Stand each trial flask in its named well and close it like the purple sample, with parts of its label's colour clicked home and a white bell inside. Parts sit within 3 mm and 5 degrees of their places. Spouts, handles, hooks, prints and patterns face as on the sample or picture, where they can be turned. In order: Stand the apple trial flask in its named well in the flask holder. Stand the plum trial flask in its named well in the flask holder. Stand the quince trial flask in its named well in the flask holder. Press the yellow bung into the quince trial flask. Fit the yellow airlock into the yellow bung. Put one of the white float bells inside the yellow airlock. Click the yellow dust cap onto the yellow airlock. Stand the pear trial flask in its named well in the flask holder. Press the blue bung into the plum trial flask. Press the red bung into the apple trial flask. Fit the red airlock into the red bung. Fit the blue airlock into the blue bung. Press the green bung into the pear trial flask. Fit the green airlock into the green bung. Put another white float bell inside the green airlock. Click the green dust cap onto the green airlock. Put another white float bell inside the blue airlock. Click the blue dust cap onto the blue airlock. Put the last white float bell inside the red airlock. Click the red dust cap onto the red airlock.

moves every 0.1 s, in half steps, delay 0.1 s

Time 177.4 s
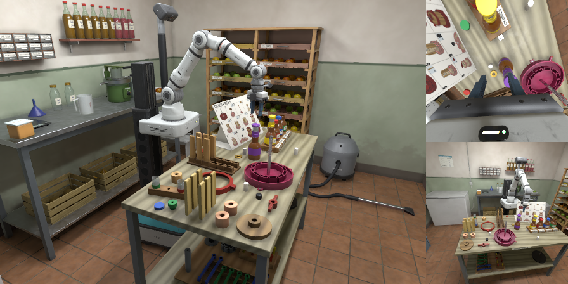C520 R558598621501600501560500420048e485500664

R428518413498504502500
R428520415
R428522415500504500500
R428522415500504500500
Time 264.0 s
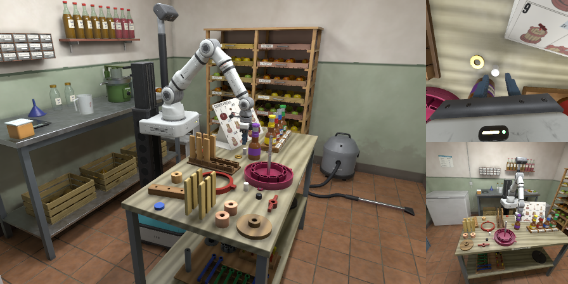C520 R546641626500600500530500595036e495511656

R500502500
hold
hold
R500510500
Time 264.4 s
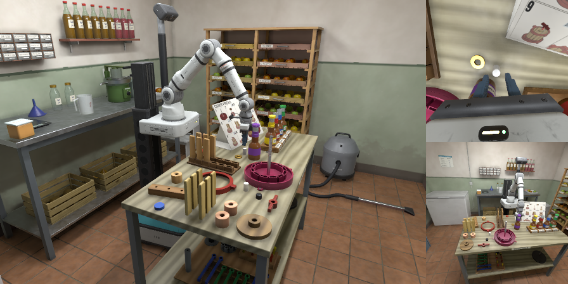C520 R546642625500600500530500595036e496511655

R500524498498500500500
R500534498
R500534498
R500526498
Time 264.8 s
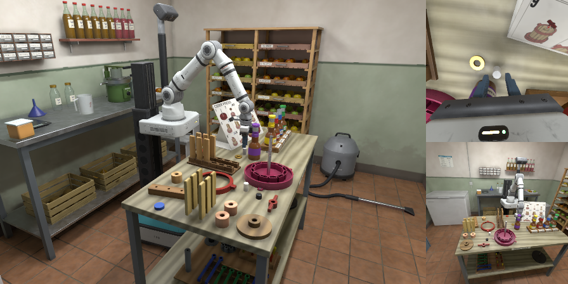C520 R546646625500600500530500595036e498513654

R498516500
R500506500
hold
R500500500500500500483
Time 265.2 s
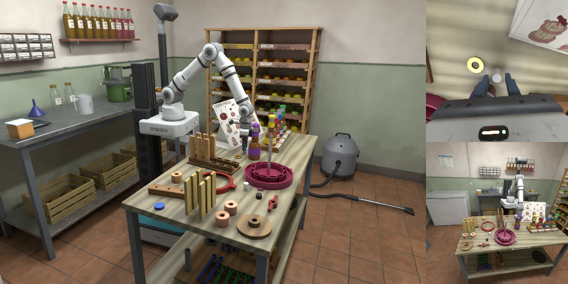C520 R546650625500600500530500595036e499516653

hold
hold
hold
hold
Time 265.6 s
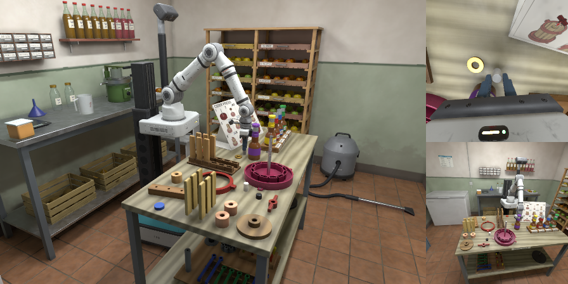C520 R546650625500600500530500595021e499516653

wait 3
R500484504
R501466514
R508448536
R513442561
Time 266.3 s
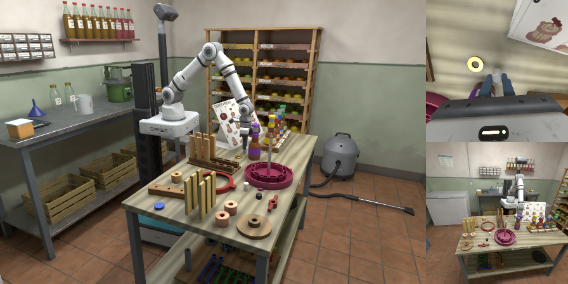C520 R546647626500600500530500595021e498514654

R521436577
R524434585
R530434585
R536436586
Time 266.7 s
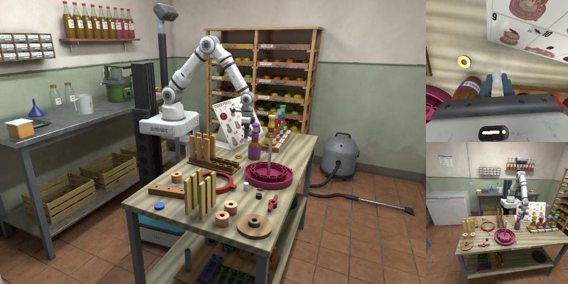C520 R550635640500600499530501595021e494506665

R543436582
R549434578
R555434570
R563434565
